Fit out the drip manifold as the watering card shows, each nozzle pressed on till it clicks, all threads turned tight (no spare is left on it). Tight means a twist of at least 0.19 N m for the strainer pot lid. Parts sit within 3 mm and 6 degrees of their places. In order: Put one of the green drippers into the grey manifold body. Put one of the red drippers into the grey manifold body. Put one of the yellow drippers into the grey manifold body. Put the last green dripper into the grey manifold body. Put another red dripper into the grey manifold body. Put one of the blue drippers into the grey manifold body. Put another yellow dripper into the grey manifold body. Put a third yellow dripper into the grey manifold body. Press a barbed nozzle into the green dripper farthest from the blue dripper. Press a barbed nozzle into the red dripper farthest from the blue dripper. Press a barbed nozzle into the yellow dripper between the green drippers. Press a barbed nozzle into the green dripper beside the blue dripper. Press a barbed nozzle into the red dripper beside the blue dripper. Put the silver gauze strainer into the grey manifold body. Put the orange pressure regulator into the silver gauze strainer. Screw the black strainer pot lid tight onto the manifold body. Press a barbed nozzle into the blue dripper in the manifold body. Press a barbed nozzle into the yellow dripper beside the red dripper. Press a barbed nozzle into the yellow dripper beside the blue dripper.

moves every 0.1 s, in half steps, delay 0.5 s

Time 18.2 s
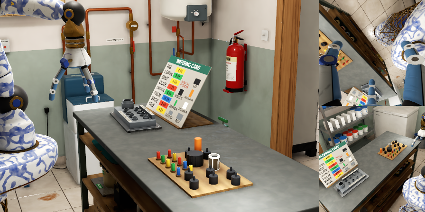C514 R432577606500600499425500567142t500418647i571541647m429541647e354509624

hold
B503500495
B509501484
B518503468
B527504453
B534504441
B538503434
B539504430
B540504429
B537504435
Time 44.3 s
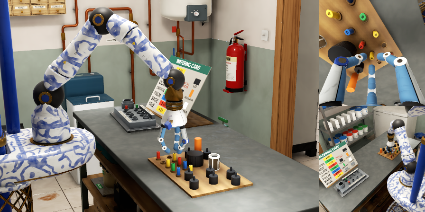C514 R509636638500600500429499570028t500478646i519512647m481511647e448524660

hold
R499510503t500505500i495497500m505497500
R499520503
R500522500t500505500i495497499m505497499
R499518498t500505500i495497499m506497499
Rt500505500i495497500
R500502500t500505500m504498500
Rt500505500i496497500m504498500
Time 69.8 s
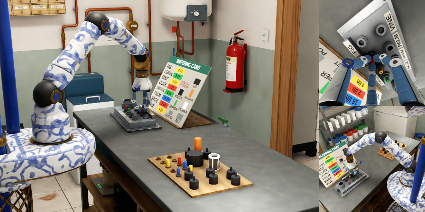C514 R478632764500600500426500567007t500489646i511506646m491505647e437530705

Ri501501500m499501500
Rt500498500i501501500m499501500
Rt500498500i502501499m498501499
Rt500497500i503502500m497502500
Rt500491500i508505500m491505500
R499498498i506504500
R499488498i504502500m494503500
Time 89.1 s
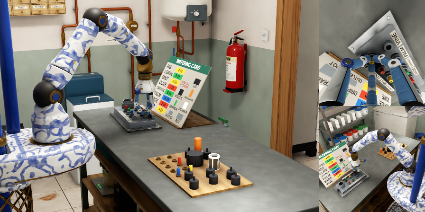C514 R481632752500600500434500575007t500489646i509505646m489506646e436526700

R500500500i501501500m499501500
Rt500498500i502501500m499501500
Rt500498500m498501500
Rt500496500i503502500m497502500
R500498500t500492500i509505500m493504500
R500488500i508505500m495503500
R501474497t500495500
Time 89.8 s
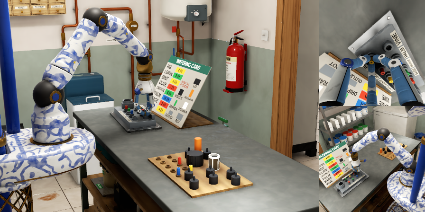C514 R481632752500600500434500575010t500487646i510506647m487507647e436526700

R504460483
R511452461
R520456430
R529468403
R535482386
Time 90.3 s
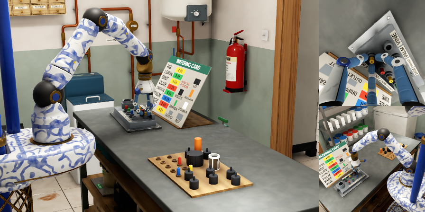C514 R481631752500600500434500575024t500480646i517510647m482510646e436526700

R536492378
R536498377
R536500377
R536504377
R536506378
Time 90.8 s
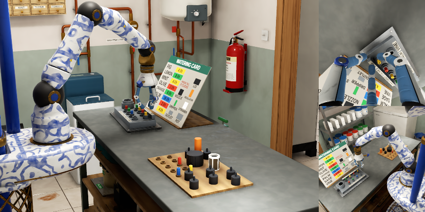C514 R486620735501600500434500575028t500478646i519511647m481511647e432518687

R537508376
R537508376
R536510377
R536510377e521508470
R536512378
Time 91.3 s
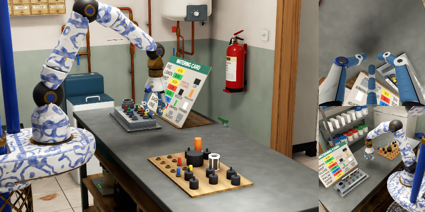C514 R495621702500600500434500575028t500478646i519511647m481511647e432515674

R536514378499500498500
R536514378
R536516377
R536518378
R536520377
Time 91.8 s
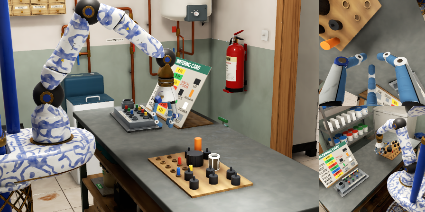C514 R505623669499600500434499575028t500478646i519511647m481511647e438517665

R534520384
R532522389
R528522407
R521522427
R514522454
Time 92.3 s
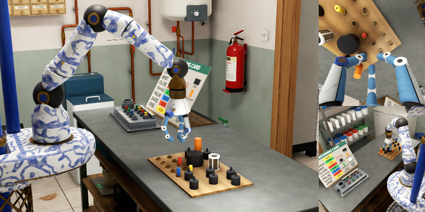C514 R514627637499600501434499575028t500478646i519511647m481511647e448524651

R508520476
R503512490
hold
hold
hold
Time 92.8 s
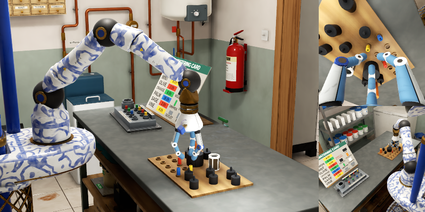C514 R521633612499600501434499575028t500478646i519511647m481511647e455534640

hold
hold
hold
hold
hold
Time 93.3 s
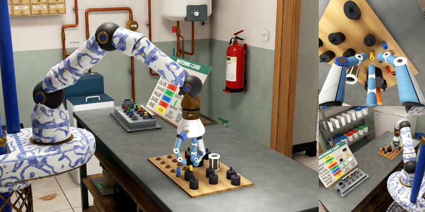C514 R522636610500600500434500575028t500478646i519511647m481511647e456535639

R498510501t500505500i495497500m504498500
R498520501
R498522501i495497500m504498500
R498516501t500505500i495497500m504498500
R500508500i495497500m504498500
R500504500t500505500i495497500m504498500
Rt500505500i495497499m505497500
R498498501t500505500i495497499
R500486500t500501499i497498498m502499498
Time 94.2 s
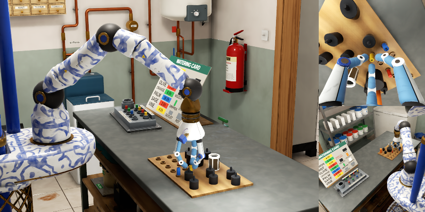C514 R522639610500600500434500575018t500483646i515509647m485509647e457537639

R499476503t500504497i493496496m507496496
R491466521t500507495i489493493m511494493
R483462543t500509495i489493493e479466534
R473464573t500508496
R464472596i489494494m510494494
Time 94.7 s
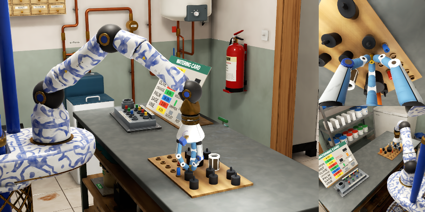C514 R521640610500600500434500575009t500488647i510506648m488507648e457536639

R457478609
R455480616
R454484619
R454486619
R454488619
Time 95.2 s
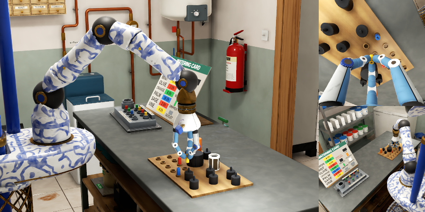C514 R517631621501600500434501575007t500488646i509505646m489506646e450527648

R453488617
R454490619
R454490619
R454492619
R454492619
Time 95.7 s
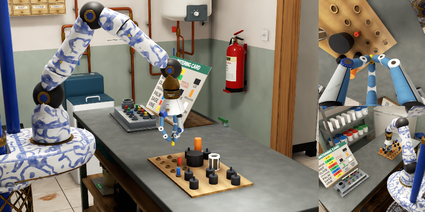C514 R505627652501600500434501575007t500488646i509505646m489506646e437517661

R454494619
R452494620
R454494619
R454496619
R454498619501498502500
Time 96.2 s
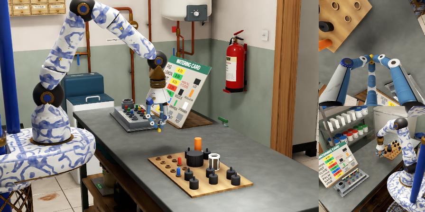C514 R493624683501600500434501575007t500488646i509505646m489506646e429513670

R455498616
R456500614
R458504607e501514551
R465506591
R472508571
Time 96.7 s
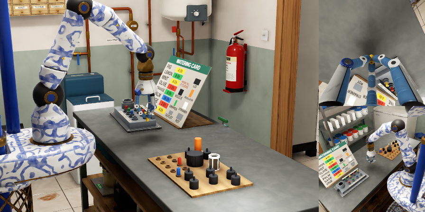C514 R481623715501600499434501575007t500488646i509505646m489506646e426513680

R483512545
R491516525
R495510510
hold
hold
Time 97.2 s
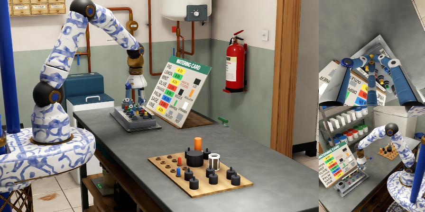C514 R471624743500600499434501575007t500488646i509505646m489506646e427517692

hold
hold
R500502500
R499506498
R499508498
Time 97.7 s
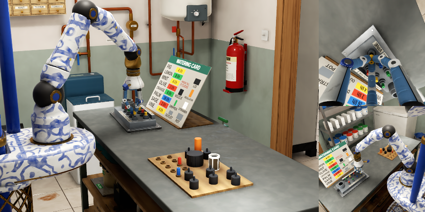C514 R469626748500600500434500575007t500488646i509505646m489506646e428518694

R500510500
R500512500
R500512500
R500510500
R500510500
R500512500
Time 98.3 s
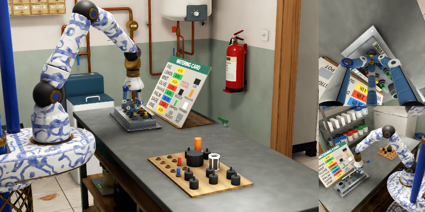C514 R469628748500600500434500575007t500488646i509505646m489506646e428519695

R500510500
R499506498
hold
hold
R500500500t500506497i492495495m508495495
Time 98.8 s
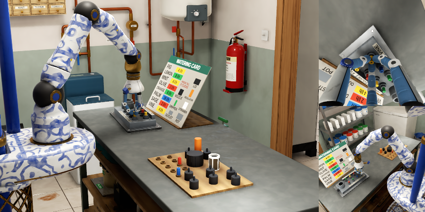C514 R469631748500600500434500575007t500488646i509505646m489506646e429520696

R500502500t500502499i497498498m503498498
Rt500499500i501500500m499500500
Rt500499500i501501500m499501500
Rt500498500i501501500m498501500
Rt500498500i502501500m498501500
Rt500495500i505503500m496503500
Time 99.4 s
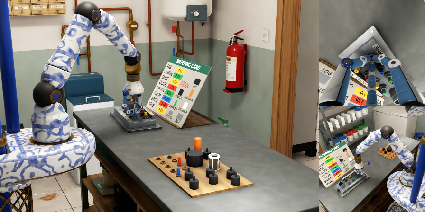C514 R469632748500600500434500575007t500488646i509505646m489506646e430520696

R502498499t500490500i511506500m491505500
R502488499t500485500i514508500m487508500
R502476495t500486500i513508500m488507500
R512468476500498500500i509505500
R527468453500494500500
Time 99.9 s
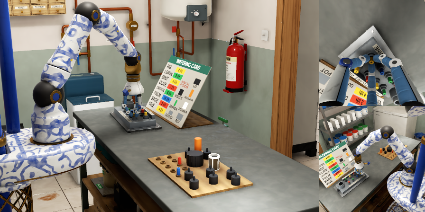C514 R469632748500600500434500575013t500485646i511507647m487507646e430520696

R542476426501492502500
R552486402500492500500
R560494391500492500500
R563500385498492501500
R564504385498492501500
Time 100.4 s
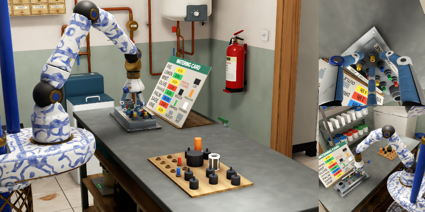C514 R470628745501600500433500575045t500469646i526515647m473515646e428518693

R564504385499494498500
R562504384499494498500
R562506384499492498500
R564508385498492501500
R563510385498492501500
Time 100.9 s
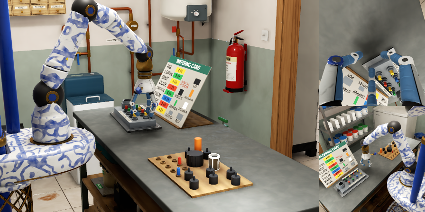C514 R485625717500600500427499569049t500467646i528516647m472516646e431515679

R564512385499492498500
R563512385499492498500e538524466
R560514391499492498500
R558514396499494498500
R550514409499494498500
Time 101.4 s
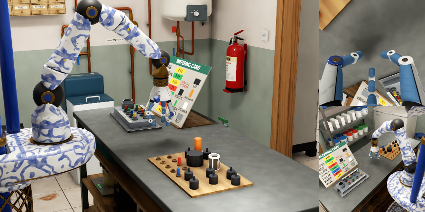C514 R500626690500600501423499564049t500467646i528516647m472516646e437516670

R538514427499494498500
R527514453499496498500
R515512473
R506506489
R501502497
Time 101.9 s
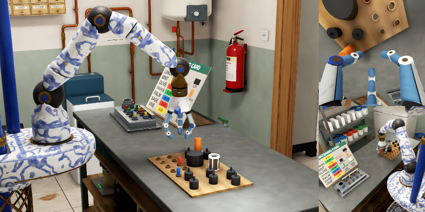C514 R518630657499600501419499558049t500467646i528516647m472516646e450525658

R500500500
hold
R500504500t500502500i497499500m502499500
R500520500t500504500i496498500m503498500
R501536497i496498500m503498500
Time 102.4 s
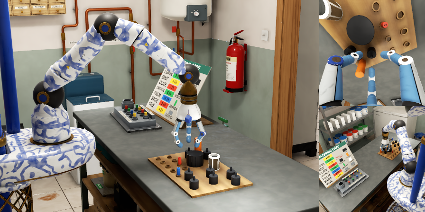C514 R523633648500600501417500556049t500467646i528516647m472516646e453529654

R501538497t500504500i496497500m503498500
R499532498t500504500i496497500m503498500
R500516500t500504500i496497500m503498500
R500506500t500504500i495498500m503498500
Rt500504501i495498500m503498501
Rt500504501i495498500m503498501
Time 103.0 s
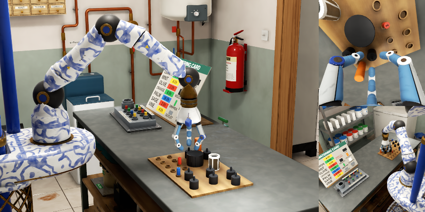C514 R523638648500600500417500556041t500471646i524514647m475515646e456531654

Rt500505500i496497500m504498500
R500496500t500506500i495497500m505497500
R500486500t500504498i496497498m505498498
R499476503t500509496i488493493m513493494
R491466521t500515492i480488487m520488488
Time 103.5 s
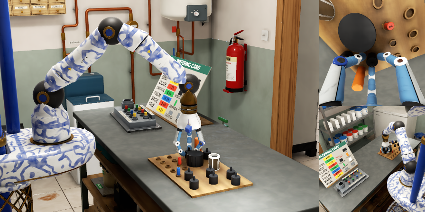C514 R523641648500600500417500556029t500477647i518511647m479512647e457532654

R483460545t500517491i478488486m522487487
R471464574498502501500
R462470596
R458476611501504502500
R455478614
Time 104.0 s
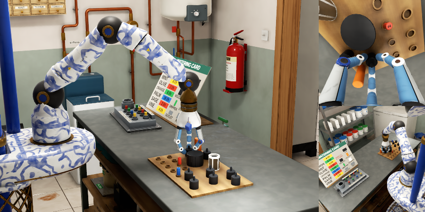C514 R523638648500600500417500556024t500480647i516509647m481511647e454529654

R453480617501502502500
R452482620500502500500
R452486620501504502500
R452486620e476492548
R455486616501502502500
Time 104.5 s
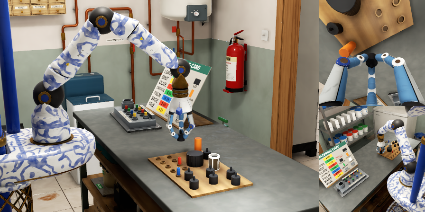C514 R514630671500600500419500558022t500481646i515509646m481510646e445522665

R454488619500502500500
R454490619
R453490617503504501500m523489487
R453490617
R454490619
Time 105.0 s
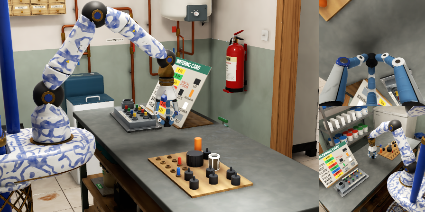C514 R502625702500600500420500560022t500482646i515509646m481510646e438518677

R452492620500502500500
R454494619
R453494617500502500500
R453496617501502502500
R455498614503504501500
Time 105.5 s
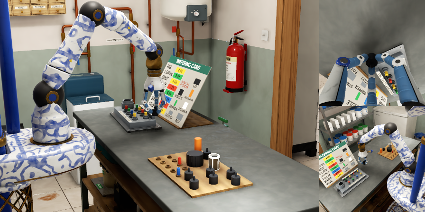C514 R489623734500600500422500562022t500482646i515509646m481511646e435520690

R458500607
R463504592502502499500
R471508574t500515493i478490487
R482512548502502499500
R491514525
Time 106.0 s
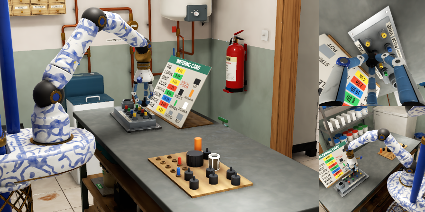C514 R477621766499600499423500564022t500482646i515509646m481511646e435529706

R497510508
hold
hold
R500500500
R500502500
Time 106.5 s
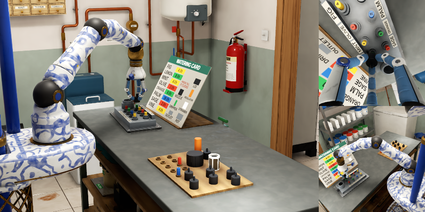C514 R470623785500600500425500566022t500482646i515509646m481511646e433538717

R502510499
R503518497e496504506
R501522497
R500520500
R500518500
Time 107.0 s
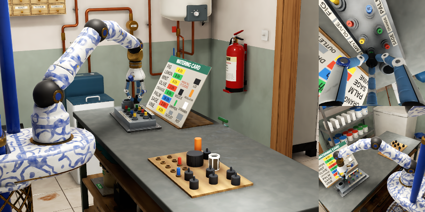C514 R469624786500600500425500566022t500482646i515509646m481511646e434538717

R500514500
R500514500
R500518500
R500522500
R500524500
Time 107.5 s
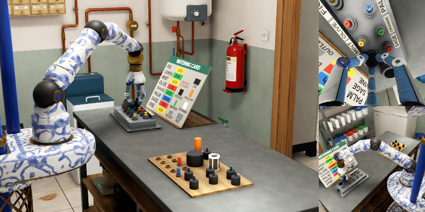C514 R470629786500600500425500566022t500482646i515509646m481511646e433539718

R500522500
R500516500t500516492i480488488m521488488
R500504500
R500496500
R500496500
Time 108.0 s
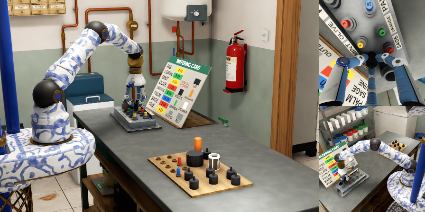C514 R470631786500600501425500566022t500482646i515509646m481510646e434540719

hold
hold
Rt500508497i489494495m511494495
R500500500t500501500i499500500m501500500
Rt500499500i501500500m499500500
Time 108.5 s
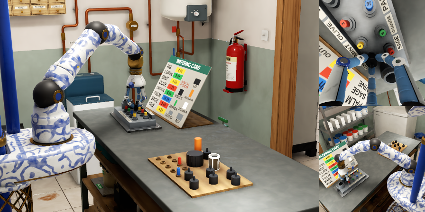C514 R470632786500600500425500566022t500482646i516509646m481510646e434540719

Rt500499500i501501500m499501500
Rt500498499i501501499m499501499
R500498500t500498499i502501499m498501499
R500488500t500490500i509505500m492505500
R501472497t500489501i510506501m492505501
R507458484m494503501
R517450467i504502500m498501500
R534462433500502500500
R549478401500504500500
R557490383498506501500
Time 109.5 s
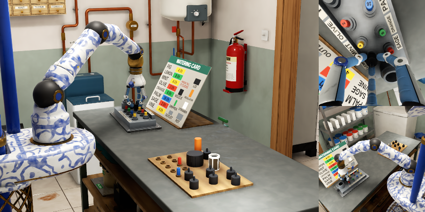C514 R470630786500600500424500566037t500474646i522513646m476514646e433539718

R560494378498508501500
R560496380
R562498379500506500500
R562500377498506501500
R560502380498506501500
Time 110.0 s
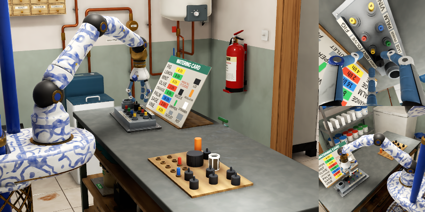C514 R478621769500600501426500567048t500468647i528516646m472516646e435528705

R562502377498506501500
R562502377500506500500
R560506378500506500500
R560506380497506499500e520502464
R560506380497506499500e524508467
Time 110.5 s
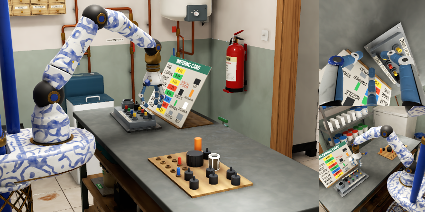C514 R494621737500600501430500571048t500468647i528516646m472516646e438522689

R560506380499506498500
R560508380500506500500
R562508377499506498500
R560512380499506498500
R560512380499508498500
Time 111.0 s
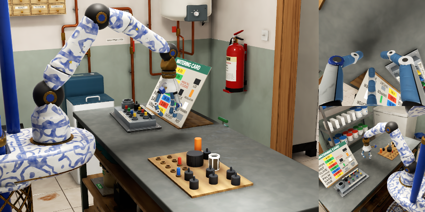C514 R510622704500600500434500575048t500468647i528516646m472516646e444522677

R559516382
R555518388497506499500
R546522405499506498500
R537524425499506498500
R523526455
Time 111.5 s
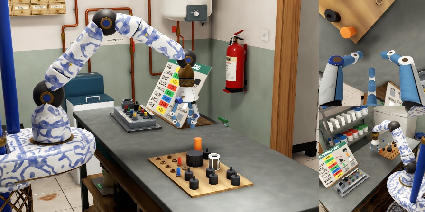C514 R526624672500600501438499578048t500468647i528516646m472516646e453528665

R511524479
R504514494
hold
hold
hold
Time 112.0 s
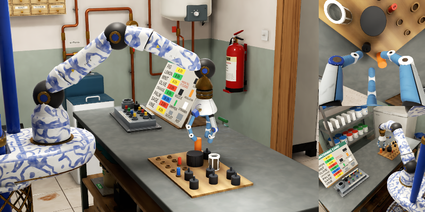C514 R538630647500600500442500582048t500468647i528516646m472516646e463539655

R500520500t500506500i496498500m504498500
R499540498
R501542497t500506500i496498500
R500532500t500506500i496498500m504498500
R500518500t500505500i496498500
